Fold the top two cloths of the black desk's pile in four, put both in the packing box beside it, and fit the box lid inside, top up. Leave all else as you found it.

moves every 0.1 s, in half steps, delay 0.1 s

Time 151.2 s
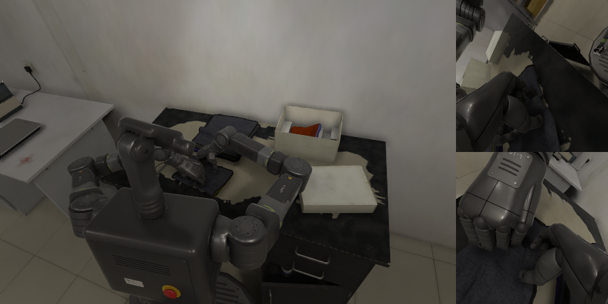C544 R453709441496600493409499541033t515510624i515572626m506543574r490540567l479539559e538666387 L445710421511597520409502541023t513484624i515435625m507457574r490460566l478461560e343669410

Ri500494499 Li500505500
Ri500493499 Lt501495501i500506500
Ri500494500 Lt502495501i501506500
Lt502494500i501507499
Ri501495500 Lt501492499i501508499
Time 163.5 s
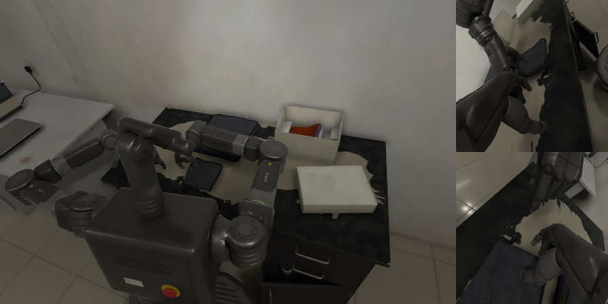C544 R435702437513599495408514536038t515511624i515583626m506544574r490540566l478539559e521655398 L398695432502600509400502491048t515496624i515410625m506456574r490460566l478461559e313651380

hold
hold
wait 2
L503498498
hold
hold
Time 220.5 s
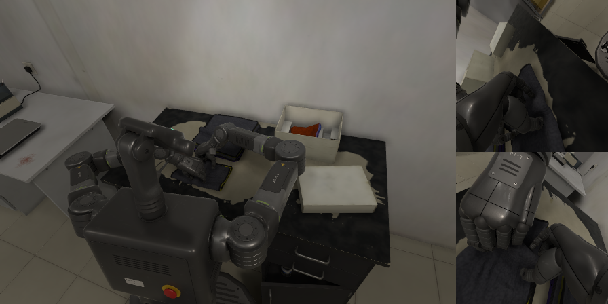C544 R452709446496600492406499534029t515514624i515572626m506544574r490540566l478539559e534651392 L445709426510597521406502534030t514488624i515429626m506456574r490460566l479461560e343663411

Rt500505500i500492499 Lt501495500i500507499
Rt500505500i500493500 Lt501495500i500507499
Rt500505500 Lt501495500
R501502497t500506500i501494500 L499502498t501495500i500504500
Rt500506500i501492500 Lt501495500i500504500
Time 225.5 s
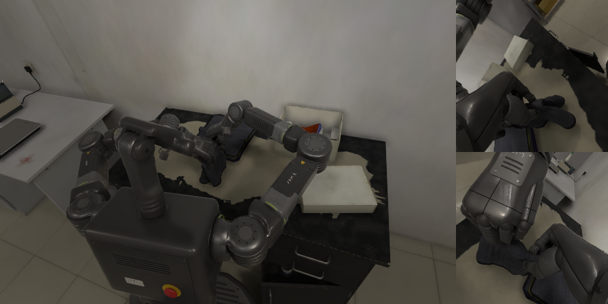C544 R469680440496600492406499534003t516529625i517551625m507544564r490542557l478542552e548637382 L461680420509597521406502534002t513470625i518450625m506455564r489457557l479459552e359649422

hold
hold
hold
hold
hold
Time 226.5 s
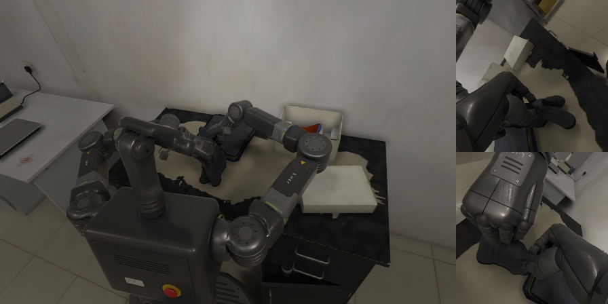C544 R469680440496600492406499534003t516529625i517551625m507544564r490542557l478542552e548637382 L461680420509597521406502534002t513470625i518450625m506455564r489457557l479459552e359649422

hold
hold
hold
R496504500 L496504498
R492512502 L491514500
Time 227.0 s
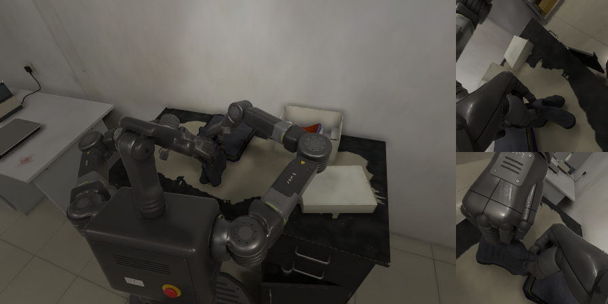C544 R469680440496600492406499534003t516529625i517551625m507544564r490542557l478542552e548637382 L461680420509597521406502534002t513470625i518450625m506455564r489457557l479459552e359649422

R480524505 L478526506
R467532510 L467532510
R453536515 L452534516
R445534520e455510535 L444534518
R438534521 L438534521
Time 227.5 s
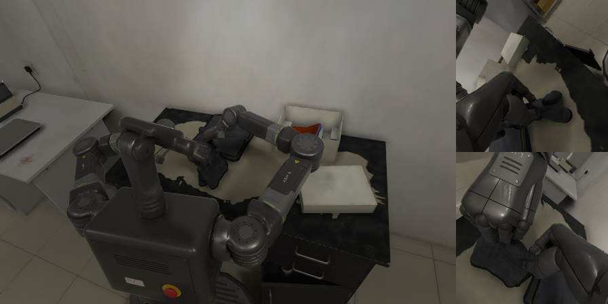C544 R462687442496600492406499534003t516529625i517551625m507544564r490542557l478542552e544640386 L454687422509597521406502534002t513470625i518450625m506455564r489457557l479459552e353653419

R438532521 L438532521
R438534521 L438534521e445508464
R440536520 L437536520
R442536519 L441536518
R444536518 L442536519
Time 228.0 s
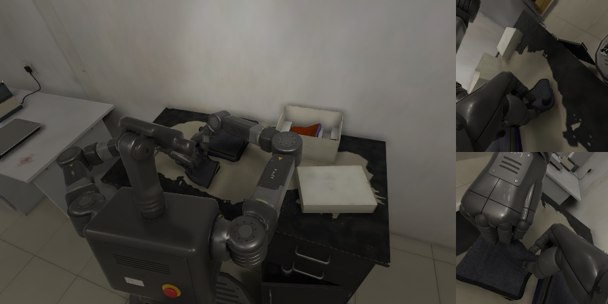C544 R446696448496600492406499534003t516529625i517551625m507544564r490542557l478542552e531643394 L439696428510597521406502534002t513470625i518450625m506455564r489457557l479459552e339657411

R446534519 L446534519
R450532517e446516519 L450532517
R455528514 L455528514
R463524512 L461526513
R473518509 L473518509
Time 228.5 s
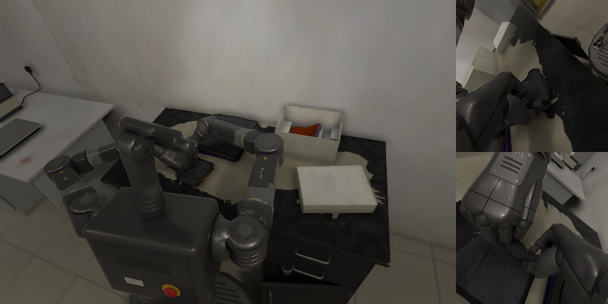C544 R434705452496600492406499534003t516529625i517551625m507544564r490542557l478542552e518648399 L426704432510597521406502534002t513470625i518450625m506455564r489457557l479459552e330659402

R482512505503500501500 L482512505
R492504502 L491504500
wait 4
Rt500508498i501493497m500500501r500500501l501499501 Lt503491498i500506498m500500501r500501501l500500501
R501498497500500500500t499498499i499509501m500499505r500498503l501499503 Lt502505500i498488502m500501505r500500502l501502502
Rt499486500i497529502m500498508r500498507l500499503 Lt502520500i497468502m500500506r500502506l500501504
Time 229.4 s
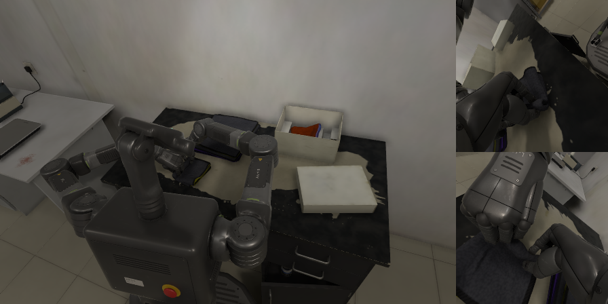C544 R430707453496600493406498534004t516529625i517550625m507544564r490542557l479541552e514650400 L423707433510597521406502534002t513470625i518450625m506455564r490457557l478459552e328660400

Rt499483500i497534501m500499508r500499504l500498506 L502498499t503525499i498464500m500500506r500501504l501502504
Rt499482500i498529498m500500506r500500503 Lt501522499i498466497m500500506l500501502
Rt500487499i500513497m500500502r500500502l500499504 L502498499t501511499i500472492m500500502r500500502l500500502
Rt500491499i500503498m500501501r500500502 Lt500503500i500483493m500501503l500500502
Rr500500502 Li500495498r500500502
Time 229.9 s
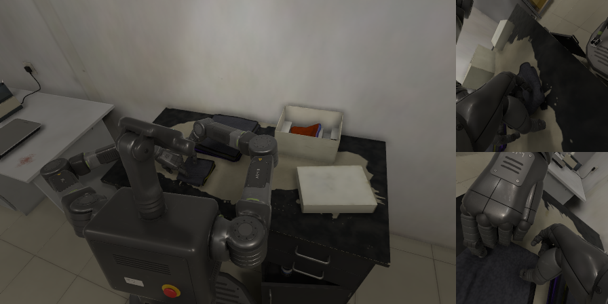C544 R430707454496600493406499534038t515510625i515584626m507543574r490541563l478539559e514650400 L422707433510597520406502534048t515496625i515409625m506456573r490459562l478461556e328660400

Rt500497499r500500502 Li500507503r500500502l501500502
Rt500499500 Li500509504
Rt500501500 Ll501500502
Lr500501501l500500501
R502492499t501503500 L501492497
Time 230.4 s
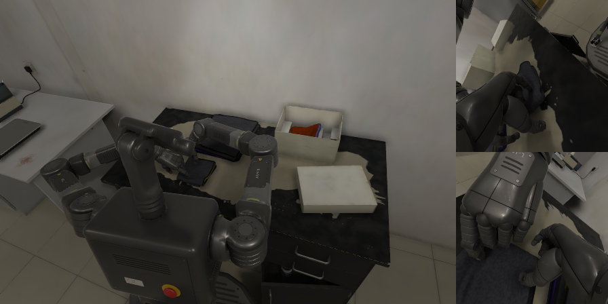C544 R430707453496600493406499534042t515506624i515583625m507544574r490540566l478539560e514650400 L423707433510597520406502534047t515496625i515409625m506457574r490459565l479461559e328660400

R502484499t501503500 L501482497
R500474496t501504500 L491472500498496501500
R495468491501502497500t500503501 L477464504497492502500
R488470484501502493500 L450464510496484500500
R481480479500502488500 L423468514494476501500
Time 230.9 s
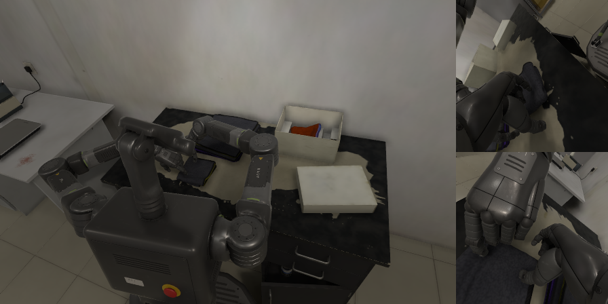C544 R430703453496600493406499534038t515510624i515583625m507544574r490540566l478539560e514648400 L421703434509598520405502532047t515495625i515410625m506457574r490460566l478461560e327658399

R477490472502504487500 L402476517489468501500
R476496470503504485500e474464503 L395480521488466502500
R476498470503504485500e471462502 L395482521488464502500
R477498472501504486500e470474503 L396482520489466501500
R482498476501504490500e477492504 L412484516492472502500
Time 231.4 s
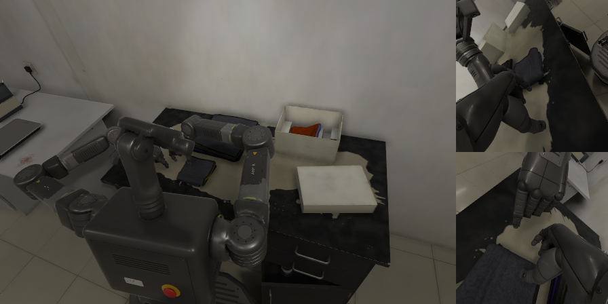C544 R425701447507600494407509537038t515511625i515583625m507544574r490540566l478539560e509640401 L398697438504599513400503508047t515495625i515410625m506457574r490460566l478461560e316652385

R486498483502504492500e483502503 L436488513494480501500
R493498488501502495500e488506502 L465492506497488502500
hold
R501496497 L497496499
hold
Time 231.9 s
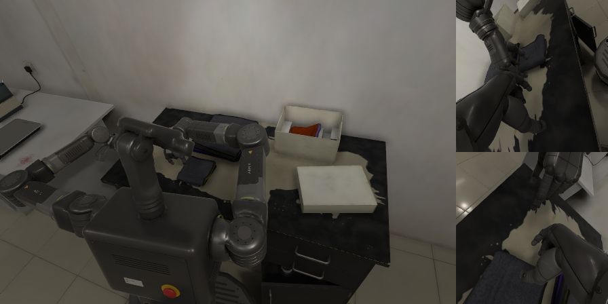C544 R422701444514599495409515539038t515511625i515583625m507544574r490540566l478539560e506639401 L384695441501600509400502492047t515495625i515410625m506457574r490460566l478461560e312649377

hold
hold
hold
L503496498
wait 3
R513508495500498500500t500503500i500495500
R527520494499494498500
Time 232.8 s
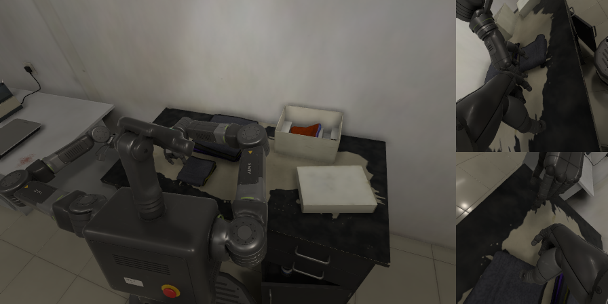C544 R422701444513599495409515539038t515511625i515583625m507544574r490540566l478539560e506639401 L384695441501600509400502492047t515495625i515410625m506457574r490460566l478461560e312649377

R533532493499492498500t500503500i500495500
R528534493498494497500t500503500i500495500
R519528494500496496500t500504500i500495500
R511516496499500494500i500495500
R507506496499500494500t500504500i500494500
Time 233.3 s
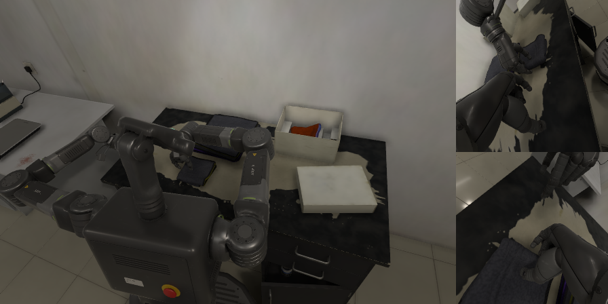C544 R428708443516599494408517535029t515515625i515575626m507544574r490540566l478539560e510643401 L384695441501600509400502492047t515495625i515410625m506457574r490460566l478461560e312649377

R507502496496500493500t500504500i500494500
R507500496496500493500t500504500i500494500
R507500496498500492500t500504500i500494500
R507498496498500492500t500505500i500494500
R507498496498500492500t500505500i501494500
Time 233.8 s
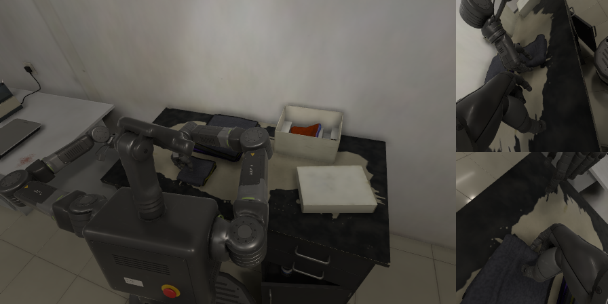C544 R429709442522597492409523535019t515522625i515567626m507544574r490540566l478539560e508642401 L384695441501600509400502492047t515495625i515410625m506457574r490460566l478461560e312649377

R507498496497500490500t500505500i501494500e488508502
R507500496496500489500t500505500i501494500e483512503
R504500495495500487500t500505500i501494500e476512502
R504500495494500485500t500505500i501493500
R504500495494500481500t500506499i501492499e463508503
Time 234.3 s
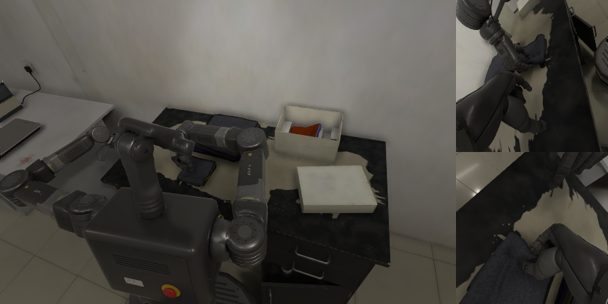C544 R431709442530595489412532534009t515528625i516560626m507544574r490540566l478539560e505643401 L384695441501600509400502492047t515495625i515410625m506457574r490460566l478461560e312649377

R505500497494500481500t500507500i501491499
R503500498494500485500t500507499i501491498e469514502
R503498498497500490500t500506498i501493498
Rt500513497i502486496m500500498r500500498l501500498
Rt501518494i503482493m500500497r500500497
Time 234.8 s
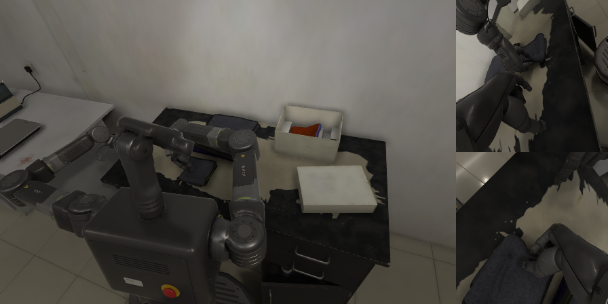C544 R432709441542590484416544532005t516530626i516555627m507544574r490540566l478539560e498645402 L384695441501600509400502492047t515495625i515410625m506457574r490460566l478461560e312649377

Rt501519494i503481493m500500497l501501497
Rm500500497r500500497
Rm500500497r500500497l501500497
Rm500500497l500500498
Rm500500497r500500497l500500498
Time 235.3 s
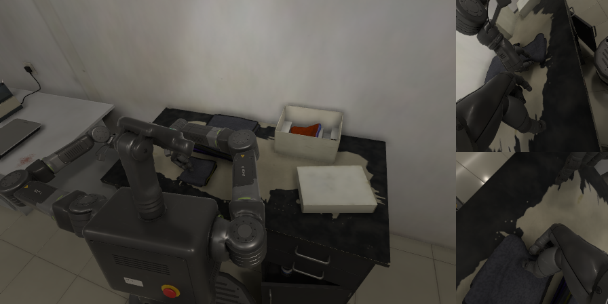C544 R432709441543589484417545532003t517530625i518552626m507544570r490540562l479540556e498645402 L384695441501600509400502492047t515495625i515410625m506457574r490460566l478461560e312649377

R502494496t500517495i502485494m500500497l500500498
R502488496t500516496i501486495m500500497r500501497l500501498e498508501
R510470497500502500500i500487495m500500497l500501498e507508501 L505496497500498500500
R520448498503508501500t498515496m500500497r500501498l500501498e522494499 L507492496499496498500
R537422497506516503500t500515496m500501498 L513488495499492498500
